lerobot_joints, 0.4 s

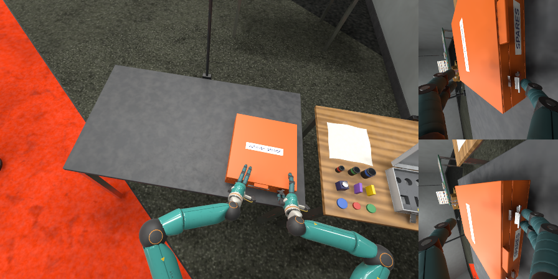R joints 119 62 -74 120 42 -86 -91, 628 -106 124, 82 -2 -57, -57 1 -82, 115, tips 0 -67 145, 12 66 147, -12 66 146. L joints -37 147 74 112 -130 49 -96, 630 103 124, 79 -21 -57, -55 15 -82, 115, tips 0 67 145, 12 -65 147, -12 -65 147. Torso joints 317. Base. Camera 285 253 1124, 46 4 -89, 18 -98 5
{"right_j1.pos": 118.9, "right_j2.pos": 62.0, "right_j3.pos": -74.1, "right_j4.pos": 119.9, "right_j5.pos": 42.4, "right_j6.pos": -86.1, "right_j7.pos": -91.1, "right_grip.pos": 92, "right_thumb_x.pos": 0.0, "right_thumb_y.pos": -66.7, "right_thumb_z.pos": 145.3, "right_index_x.pos": 11.5, "right_index_y.pos": 65.9, "right_index_z.pos": 146.6, "right_middle_x.pos": -11.5, "right_middle_y.pos": 65.8, "right_middle_z.pos": 146.5, "left_j1.pos": -36.8, "left_j2.pos": 147.1, "left_j3.pos": 73.8, "left_j4.pos": 112.4, "left_j5.pos": -129.8, "left_j6.pos": 49.5, "left_j7.pos": -96.3, "left_grip.pos": 91, "left_thumb_x.pos": 0.0, "left_thumb_y.pos": 66.8, "left_thumb_z.pos": 145.1, "left_index_x.pos": 11.5, "left_index_y.pos": -65.2, "left_index_z.pos": 147.0, "left_middle_x.pos": -11.5, "left_middle_y.pos": -65.5, "left_middle_z.pos": 147.1, "t1.pos": 316.8, "forward.pos": 0.0, "left.pos": 0.0, "turn_left.pos": 0.0}

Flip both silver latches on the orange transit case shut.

{"right_j1.pos": 119.0, "right_j2.pos": 62.1, "right_j3.pos": -74.0, "right_j4.pos": 119.7, "right_j5.pos": 42.5, "right_j6.pos": -86.1, "right_j7.pos": -91.3, "right_grip.pos": 91, "right_thumb_x.pos": 0.0, "right_thumb_y.pos": -67.0, "right_thumb_z.pos": 145.0, "right_index_x.pos": 11.5, "right_index_y.pos": 65.3, "right_index_z.pos": 146.1, "right_middle_x.pos": -11.5, "right_middle_y.pos": 65.1, "right_middle_z.pos": 146.5, "left_j1.pos": -36.7, "left_j2.pos": 147.2, "left_j3.pos": 73.8, "left_j4.pos": 112.1, "left_j5.pos": -129.6, "left_j6.pos": 49.4, "left_j7.pos": -96.5, "left_grip.pos": 91, "left_thumb_x.pos": 0.0, "left_thumb_y.pos": 66.2, "left_thumb_z.pos": 145.2, "left_index_x.pos": 11.5, "left_index_y.pos": -64.7, "left_index_z.pos": 146.8, "left_middle_x.pos": -11.5, "left_middle_y.pos": -65.8, "left_middle_z.pos": 147.0, "t1.pos": 316.8, "forward.pos": 0.0, "left.pos": 0.0, "turn_left.pos": 0.0}
